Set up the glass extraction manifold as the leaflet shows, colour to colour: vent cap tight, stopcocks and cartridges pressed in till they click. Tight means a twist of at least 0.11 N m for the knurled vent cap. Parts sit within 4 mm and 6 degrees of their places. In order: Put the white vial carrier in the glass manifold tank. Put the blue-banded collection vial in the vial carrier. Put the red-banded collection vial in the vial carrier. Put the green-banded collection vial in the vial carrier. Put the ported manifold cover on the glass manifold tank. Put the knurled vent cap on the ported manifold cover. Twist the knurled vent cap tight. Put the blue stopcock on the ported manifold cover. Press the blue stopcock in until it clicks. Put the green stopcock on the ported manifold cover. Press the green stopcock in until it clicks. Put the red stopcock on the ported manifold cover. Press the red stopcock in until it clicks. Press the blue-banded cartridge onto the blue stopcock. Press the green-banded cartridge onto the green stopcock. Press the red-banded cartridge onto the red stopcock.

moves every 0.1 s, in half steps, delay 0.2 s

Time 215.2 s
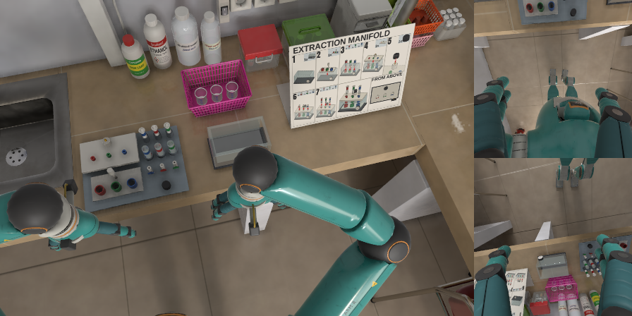C566 R512691308500600501401500490126t500425646i512574647m488574647e573670287 L432687292501600501599499510126t500575645i512426647m488426647e368665277

L500498500500500500500
hold
hold
hold
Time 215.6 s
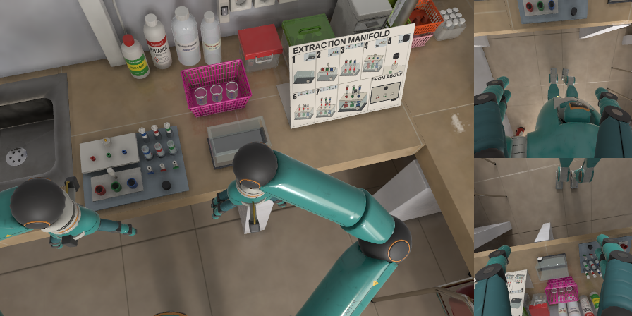C566 R512693309499600499401499490126t500425646i512574647m488574647e573670287 L432688293501600500599499510126t500575645i512426647m488426647e368665277

B502497501
B505493502
B507489502
B510485503
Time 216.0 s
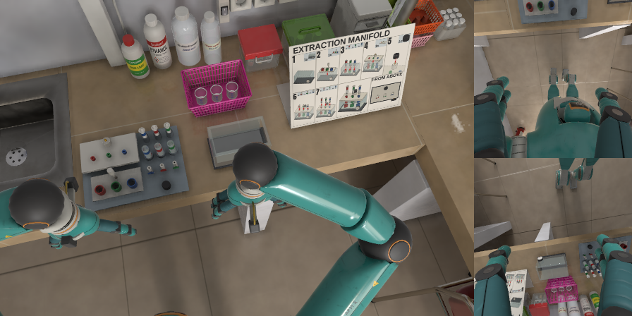C566 R512692309500600499401499489126t500425646i512574647m488574647e573669287 L432688293501600500599499510126t500575645i512426647m488426647e368665277

L502500501 B512481504
B515478505
B517476505
B518473506
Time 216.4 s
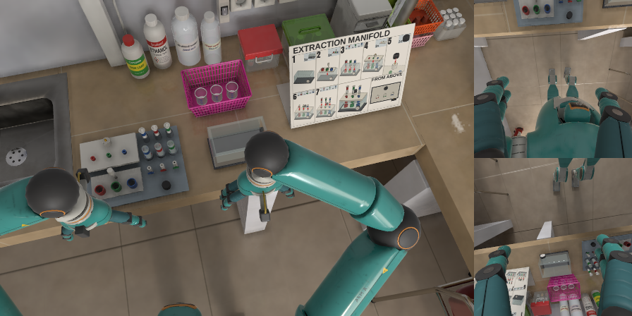C566 R517692315500600499401499488126t500425646i512574647m488574647e578669292 L438688298501600500599499511126t500575645i512426647m488426647e373665281

B520470506
B522467507
B523465507
B524464508
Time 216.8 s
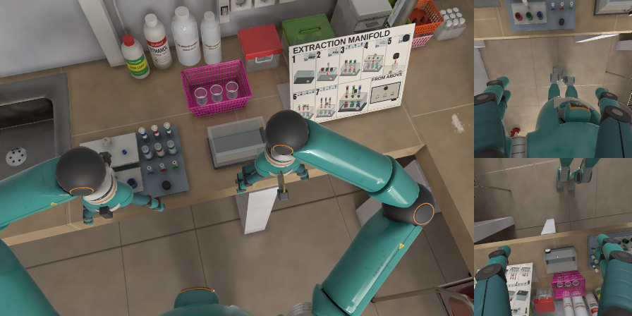C566 R526692325500600499401499487126t500425646i512574647m488574647e587669303 L447688307501600500599499513126t500575645i512426647m488426647e382665288

B525463508
B526462508
B526461508
B526461508
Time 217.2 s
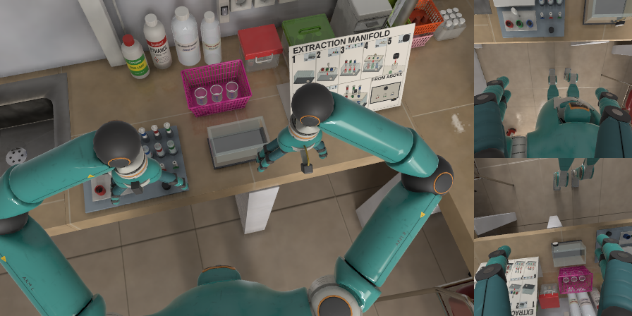C566 R538692339499600499401499484126t500425646i512574647m488574647e599669318 L460688319501600500599499515126t500575645i512426647m488426647e395665298

B526462508
B525462508
B524463508
B524465508
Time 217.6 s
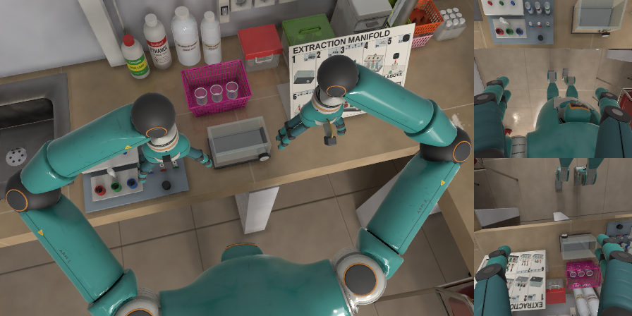C566 R551693354499600499402499482126t500425646i512574647m488574647e612669334 L473688332501600500598499518126t500575645i512426647m488426647e408665309

R500500500 B523467507
B521469507
B519471506
B517473506
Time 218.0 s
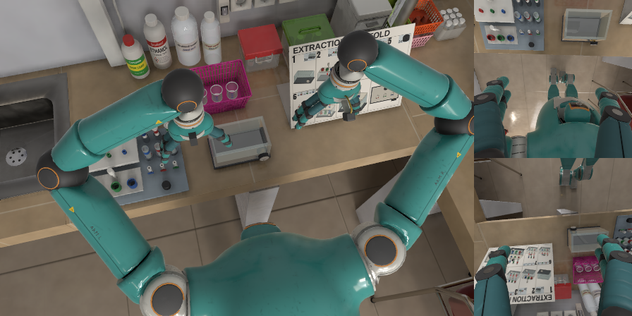C566 R561693367499600499402499480126t500425646i512574647m488574647e623669349 L484688343501600500598499520126t500575645i512426647m488426647e420665320

B515477505
B513480504
B511484503
L498500499 B509487503
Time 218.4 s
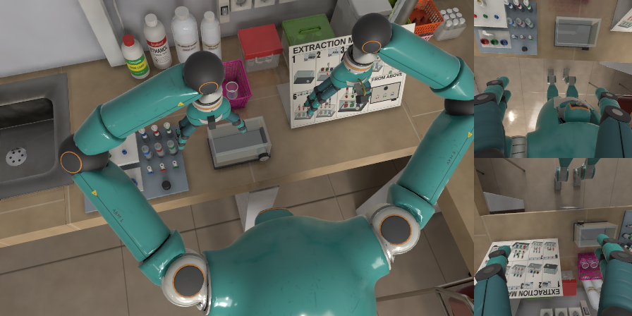C566 R569693377499600499402499478126t500425646i512574647m488574647e631669361 L492688352501600500598500522126t500575645i512426647m488426647e429665328

B506491502
B503495501
hold
hold
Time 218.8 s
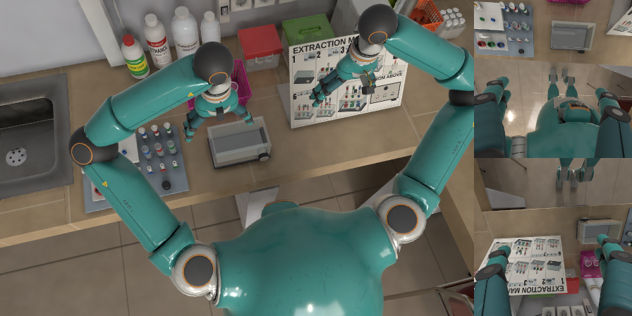C566 R572693382499600499403499477126t500425646i512574647m488574647e636669367 L495688356501600500597500522126t500575645i512426647m488426647e433665332

hold
hold
hold
R504500502 L478514502500478500500t500493500i500507500m500507500e478494474
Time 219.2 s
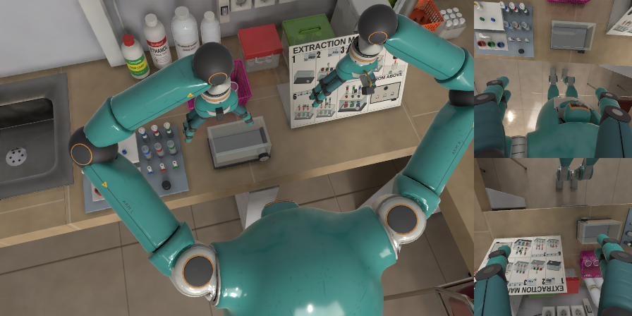C566 R572692382500600499403499477126t500425646i512574647m488574647e636669367 L495688356501600500597499522126t500575645i512426647m488426647e433665332

R506500501e507494492 L453528502500454500500t500488500i500512500m500512500e457484445
R509500500e512490486 L431542501500432500500t500489500i500511500m500511500e443480420
R515498501e516490483 L417550503500416500500t500491500i500511500m500511500e439494415
R522500505e517496484 L409556505501410498500t500493500i500511500m500511500e443516428
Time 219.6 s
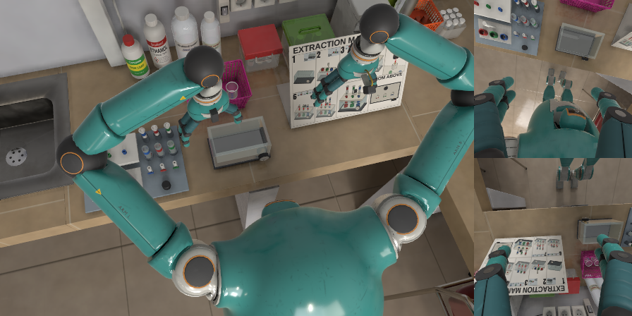C566 R573693382499600499403499477126t500425646i512574647m488574647e636669366 L489692356500600500590500544113t500566646i512435647m488435647e429663327

R526500507e520496484 L409556508500408500500t500494500i500511500m500511500e448526436
R528500506e523494478 L409556508500408500500t500494500i500511500m500511500
R532500508e521492477 L409556505500408500500t500494500i500511500m500511500
R535498507e523492474 L409556505502408501500t500493500i500511500m500511500
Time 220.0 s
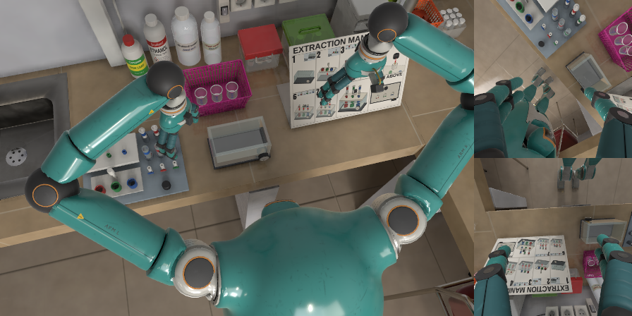C566 R578693383499600499403499477126t500425646i512574647m488574647e640668363 L469704358501600499543500590092t500557646i512448647m488448647e417665310

R536500508e524498477 L409558505501406503500t500492500i500511500m500511500
R536500508 L410560506499408502500t500491500i500512500m500512500
R538500509 L410560506500408500500t500491500i500512500m500512500
R538500509 L410564506500410500500t500491500i500512500m500512500
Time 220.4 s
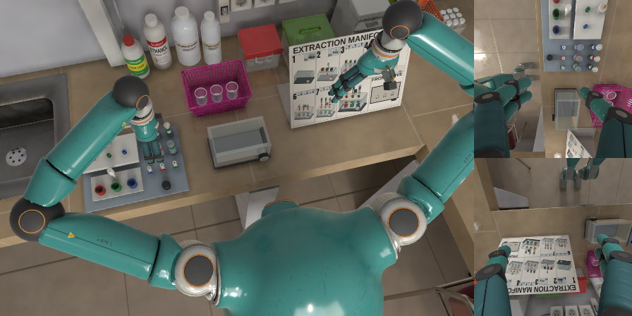C566 R585692385499600499403499477126t500425646i512574647m488574647e646667358 L449716359501600500475500597070t500549646i512461647m488461647e409671298

R536500508 L413564505502410501500t500491500i500506500m500506500
R535500507 L416568505502414501500t500489500i500506500m500506500
R535500507 L418572506500418500500t500488500
R530500507 L425580505500424500500t500498499i500502499m500502499
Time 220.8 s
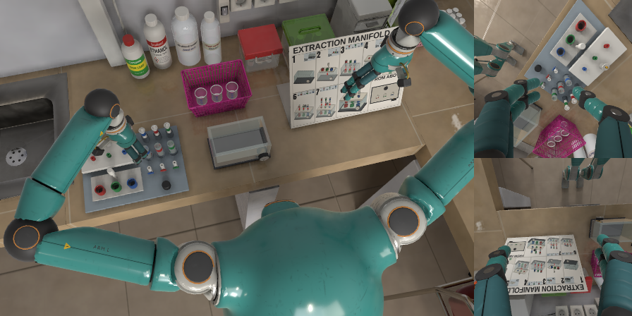C566 R593693387499600499403499477126t500425646i512574647m488574647e650668354 L430730360501600500420501560047t500538646i512473647m488473647e405677290

R526500507e511496483 L434584505502430501500t500491498i500508498m500508498
R522500505 L438588505501436503500t500495500i500501500m500501500
R519498503 L444586504499444502500t500493498i500504499m500504499
R513500505 L457572504500456500500t500499501i500497501m500497501
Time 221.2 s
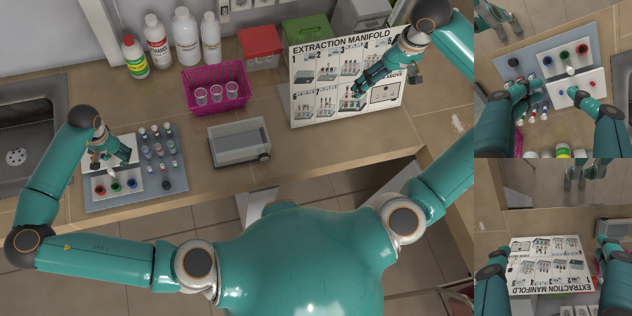C566 R599693388499600499403499477126t500425646i512574647m488574647e653669351 L414748361501600501400501508032t500528645i512479646m488479646e404681287

R507500504 L470552502502468501500
L484528500502484501500t500501501
R501500498
L500500500
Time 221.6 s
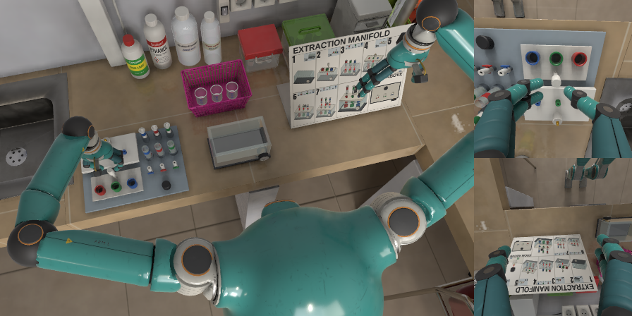C566 R602692389499600499403499477126t500425646i512574647m488574647e654669350 L406762362500600500402501479031t500525646i512477647m488477647e403685288

hold
L500502500500500500500
L496514498
L491526495498498499500
L493530496
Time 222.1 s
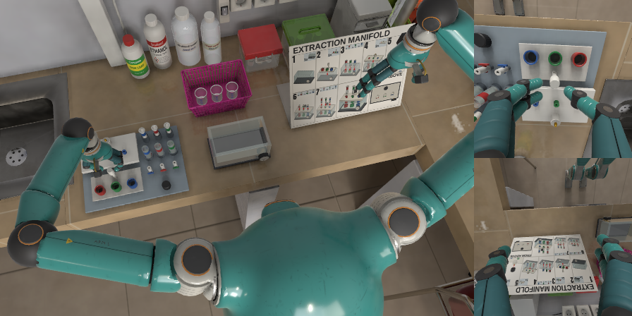C566 R602692389499600499403499477126t500425646i512574647m488574647e654669350 L406762362500600501402501478031t500525646i512477647m488477647e403685288

L498526499
L500516500
hold
hold
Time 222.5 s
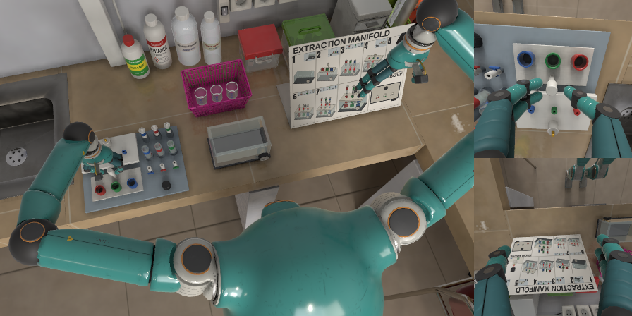C566 R602692389499600499403499477126t500425646i512574647m488574647e654669350 L404768361501600500403501477031t500525646i512477647m488477647e403686289

Lt500495500i500505500m500505500
hold
Lt500495500i500506500m500506500
Lt500495500i500506500m500506500
Lt500495500i500506500m500505500
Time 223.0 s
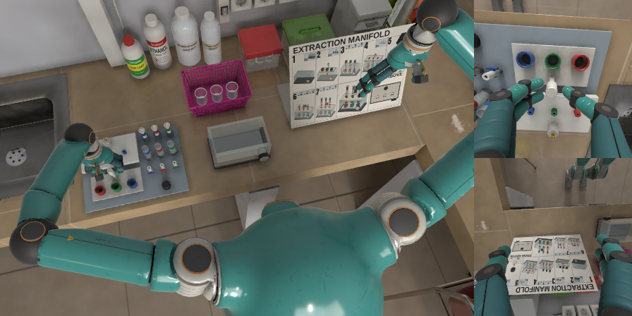C566 R602692389499600499403499477126t500425646i512574647m488574647e654669350 L404769361501600500403501477025t500522646i512480647m488480647e403686290

Lt500495500i500506500m500506500
Lt500495500i500506500m500506500
Lt500495500i500506500m500506500
Lt500500499i500501500m500506500
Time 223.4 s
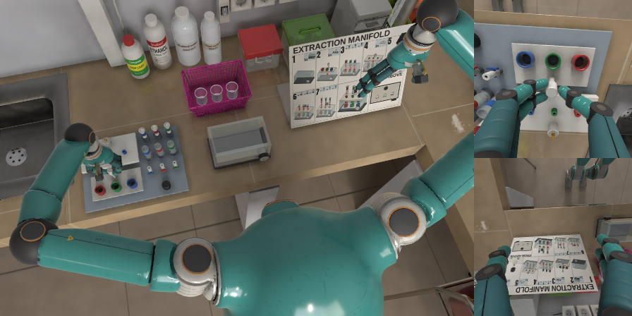C566 R602692389499600499403499477126t500425646i512574647m488574647e654669350 L404769361501600500403501477013t500516646i512486647m488486647e403686290

Lt500496498i500504498m500503498
Lt500491496i500508496m500506497
Lt500488496
hold
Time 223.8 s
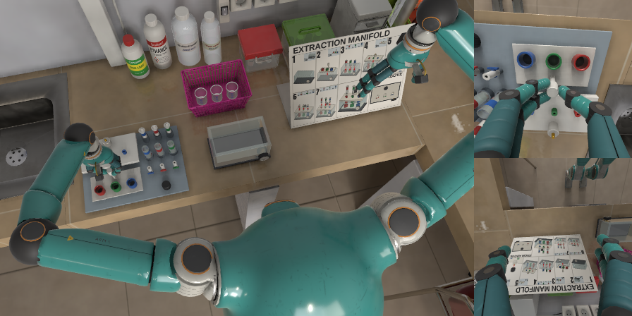C566 R602692389499600499403499477126t500425646i512574647m488574647e654669350 L404769361501600500403501477009t500515646i512488647m488490647e403686290

Lt500490496m500506497
Li500508497
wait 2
L500476500
L500448500
L503422499
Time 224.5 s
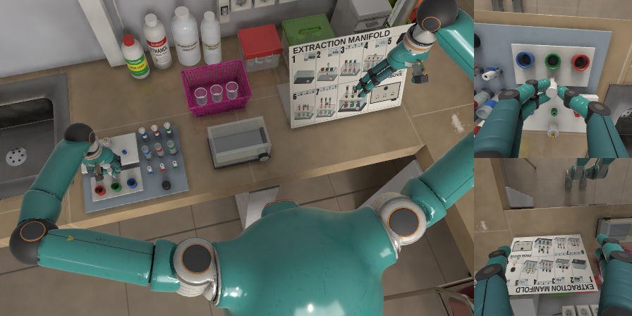C566 R602692389499600499403499477126t500425646i512574647m488574647e654669350 L404768361501600500403501477007t500514645i512488647m488490646e403686290

L507408499i500509496
L521402507t500489495i500511495e507474499
L538410514t500488495i500513495m500505499
L563434522t500488495m500504499
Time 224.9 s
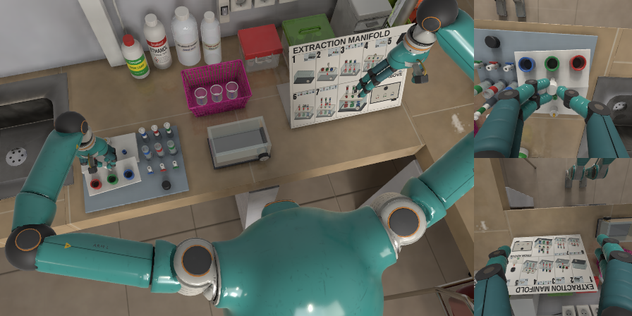C566 R602692388499600499403499477126t500425646i512574647m488574647e654669350 L406751361501600501403501477006t500513645i512487647m488492645e403683287

L582458526496500500500i500514494
L595480531i500515494
L598492533
L600500533
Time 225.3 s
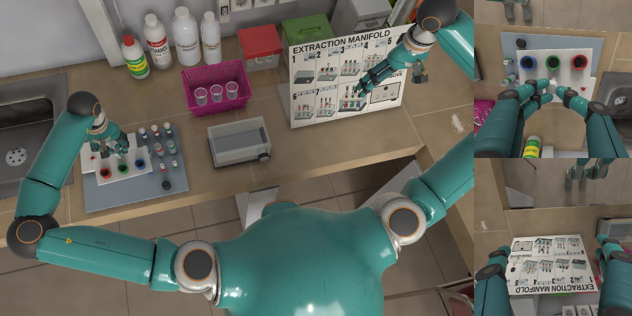C566 R602692388499600499403499477126t500425646i512574647m488574647e654669350 L420738366501600499403501477005t500512645i512487647m488493645e405679291

L600500533e524490565
L600500533498500499500e529488568
L600498533e532490567
L598500533e539490571
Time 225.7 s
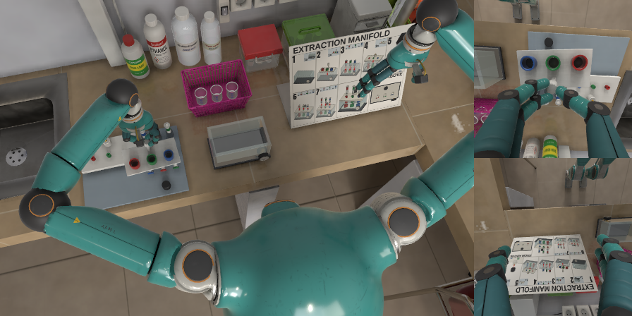C566 R602692388499600499403499477126t500425646i512574647m488574647e654669350 L442738373501600498403500477005t500512645i512487647m488493645e408678304

L598498533
L600498533499500497500
L600502533
L599500535
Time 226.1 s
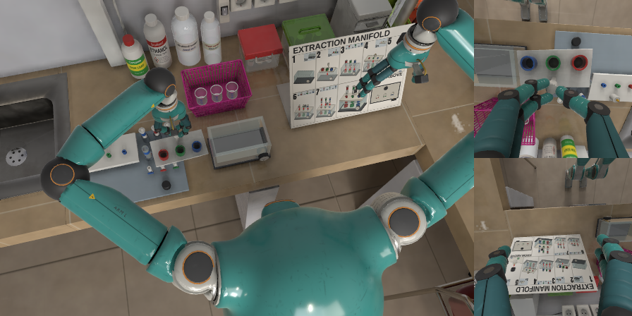C566 R602692388499600499403499477126t500425646i512574647m488574647e654669350 L463738380501600497403500477005t500512645i512487647m488493645e417676320

L600498533
L601498532498502499500i500516493m500502499
L598500533
L590502530
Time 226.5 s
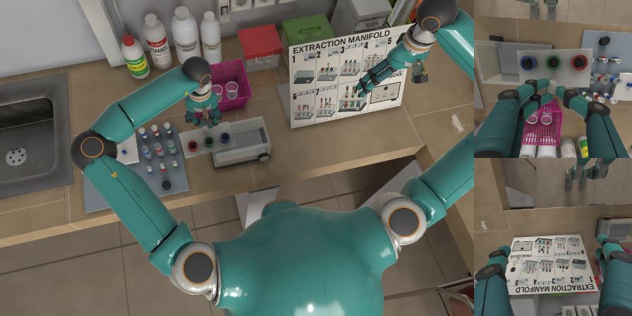C566 R602692389499600499403499477126t500425646i512574647m488574647e654669350 L485738387502600496403501477005t500512645i512487647m488493645e429676335

L579504527
R500500500 L554510518500500500500
L529514509
L512510504
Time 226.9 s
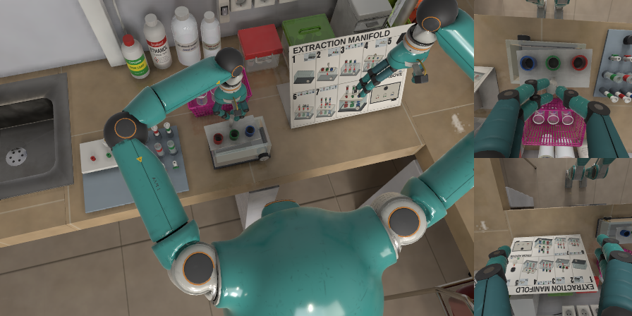C566 R602692389499600499403499477126t500425646i512574647m488574647e654669350 L503739394502600495402501478005t500512645i512487647m488493645e444676346

hold
hold
L498500499
L498502499499500497500
L498504499497502494500m500501500
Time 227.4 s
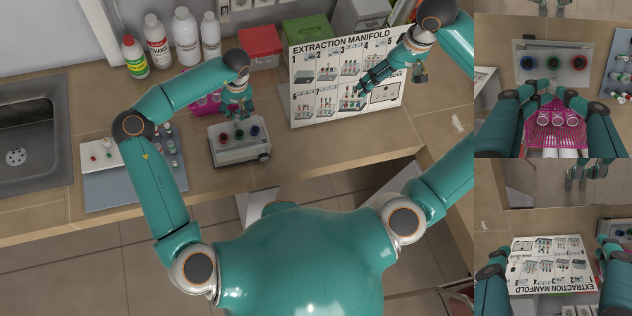C566 R602692389499600499403499477126t500425646i512574647m488574647e654669350 L506740394502600495402501478005t500512645i512487647m488493645e448677348

L500508500493506492500
L500510500491508491500
L501510498492508489500
L500506500495504493500
